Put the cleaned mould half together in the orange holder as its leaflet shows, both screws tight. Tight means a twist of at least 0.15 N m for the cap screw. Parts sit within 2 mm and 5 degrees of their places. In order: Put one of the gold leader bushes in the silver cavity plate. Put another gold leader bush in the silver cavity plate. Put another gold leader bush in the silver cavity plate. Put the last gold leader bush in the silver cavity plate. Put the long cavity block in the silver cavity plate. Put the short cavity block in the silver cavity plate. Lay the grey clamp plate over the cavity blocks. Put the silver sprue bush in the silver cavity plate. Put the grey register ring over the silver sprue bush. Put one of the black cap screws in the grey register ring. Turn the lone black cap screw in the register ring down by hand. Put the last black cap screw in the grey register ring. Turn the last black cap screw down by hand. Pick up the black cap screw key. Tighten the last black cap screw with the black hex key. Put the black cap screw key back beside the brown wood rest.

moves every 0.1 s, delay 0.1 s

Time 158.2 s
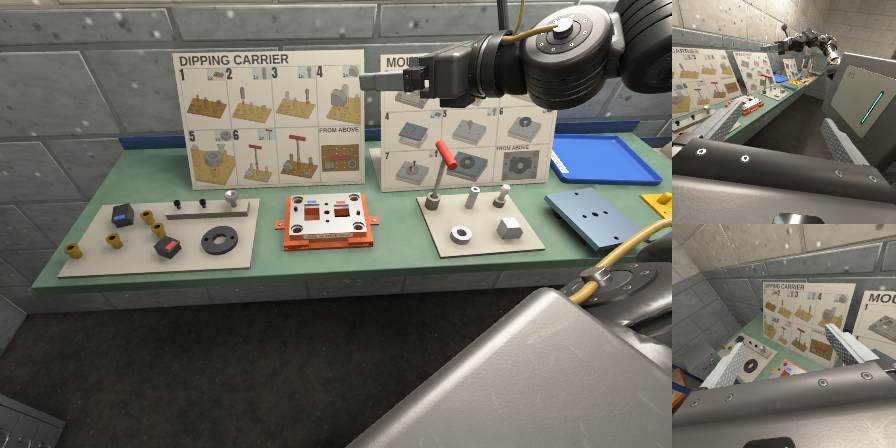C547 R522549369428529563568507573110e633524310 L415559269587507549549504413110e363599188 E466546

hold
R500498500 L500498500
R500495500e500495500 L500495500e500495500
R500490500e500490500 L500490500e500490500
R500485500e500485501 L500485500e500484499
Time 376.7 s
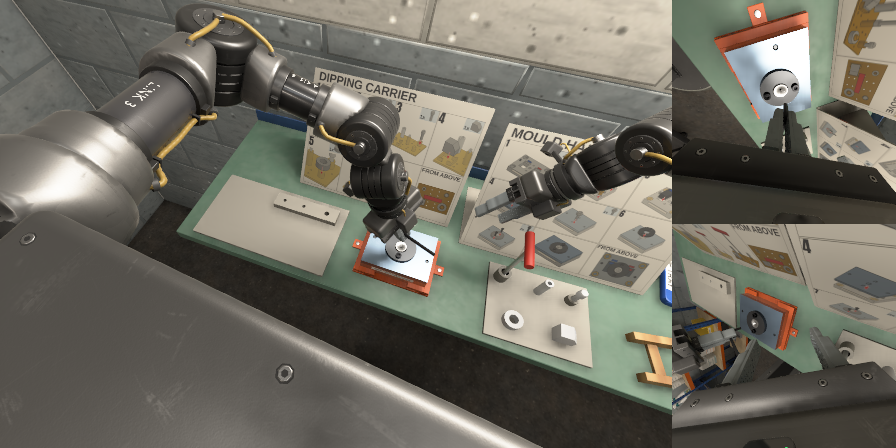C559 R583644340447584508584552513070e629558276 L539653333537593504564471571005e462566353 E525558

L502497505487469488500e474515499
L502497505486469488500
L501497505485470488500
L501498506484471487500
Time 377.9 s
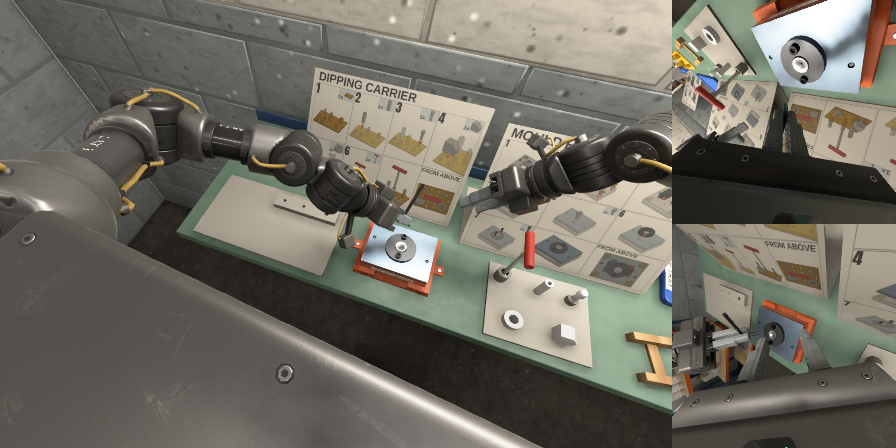C559 R570640344445581523584553515044e630560274 L541650341573568513448541574005e430590346 E525558

R454485517514506504500 L500497506480480487500
R457489516513506504495 L500498504482483488500
R464493515510504503500 L500498503485487490500
R472498512507503502500 L500498503488490492500
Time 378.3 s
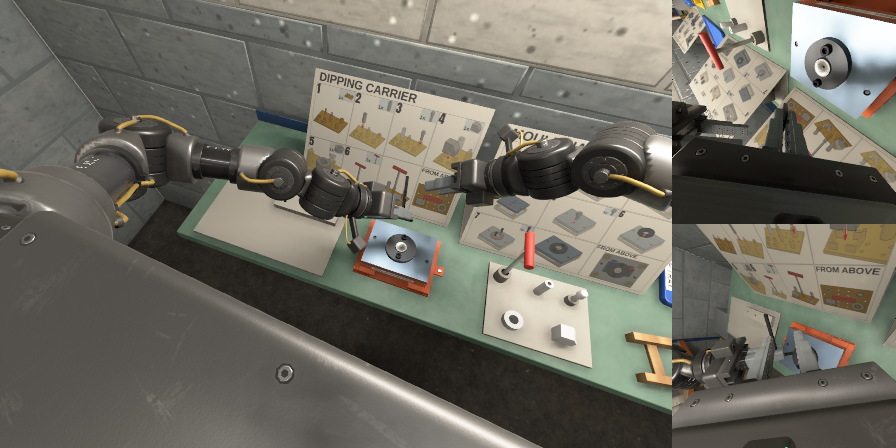C559 R551635351444572542582554518029e628564276 L541649343580558517441569542005e423598340 E525558

R480501510505502501500 L501499502492494495500
R488504507 L501499501496496497500
R494503504 L501499500498498499500
R497503502 Le500498502
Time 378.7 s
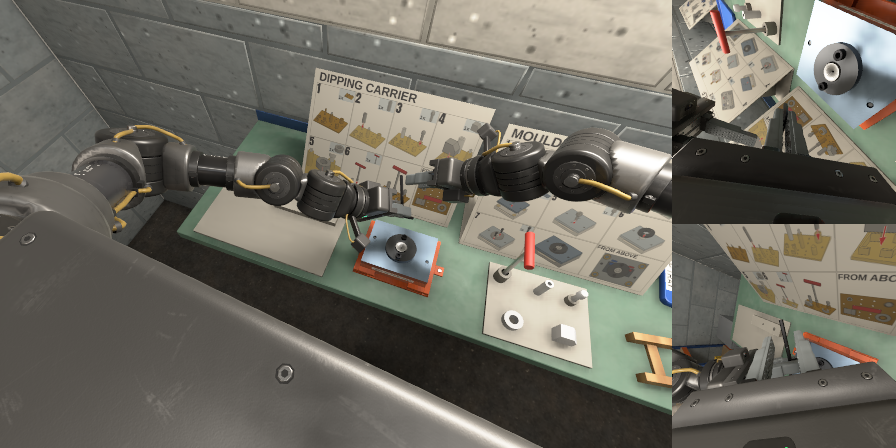C559 R543635355444569547582553519029e623568279 L541649344582554519443577529005e421601337 E525558

hold
hold
hold
hold
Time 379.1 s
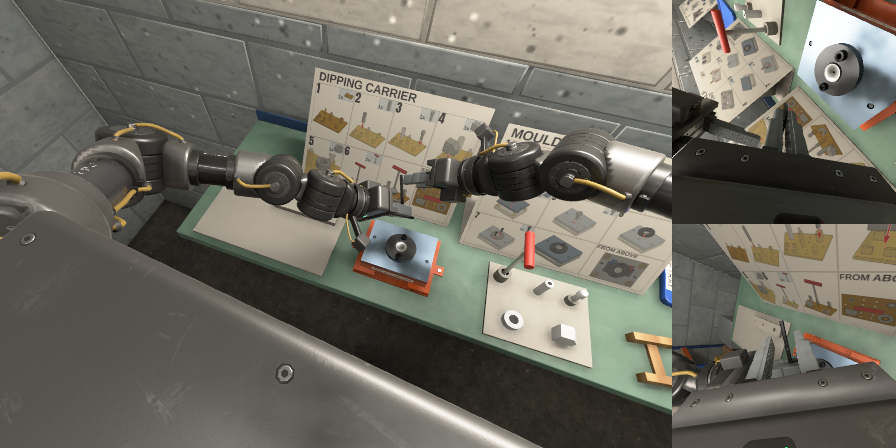C559 R543636356444569547582553519029e622569279 L541648344582554518443577529005e421600338 E525558

hold
R496505504501500501493
R491510508501500501487
R489512508
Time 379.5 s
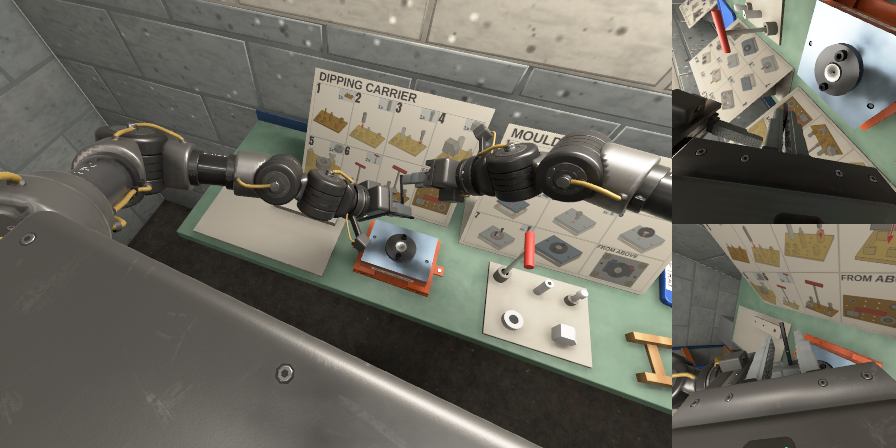C559 R542637357444568547582554520027e622570280 L541648344582554519443577529005e421600338 E525558

R491510508 L499500500
R494506504
hold
hold
